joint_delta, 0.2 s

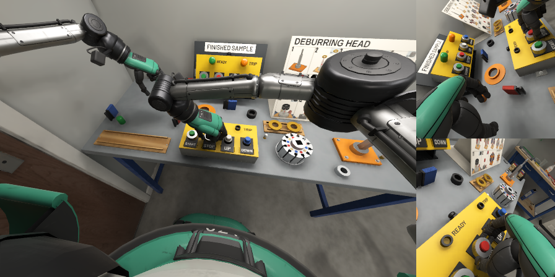R joints 94 -4 -100 85 81 -116 168, 398 53 74, 1 1 -100, 18 -98 -1, 30, tips 15 24 124, 24 70 125, 5 69 125, -10 43 56, -22 42 51. L joints 115 61 -118 84 132 -59 -61, 538 282 134, -1 1 -100, -37 93 1, 46, tips 15 -16 124, 24 -77 126, 6 -77 126, -10 -40 66, -21 -39 60. Torso joints 262. Base. Head 9 49. Camera 120 11 464, 56 10 -82, 15 -99 -2

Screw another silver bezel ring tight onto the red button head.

R502499499499498500493485t501505499i499497500m500498500r500499501l501499501 L499499500499501500499499t501500500i500500500m500501500r500500500l501500500 B500500500 E500500
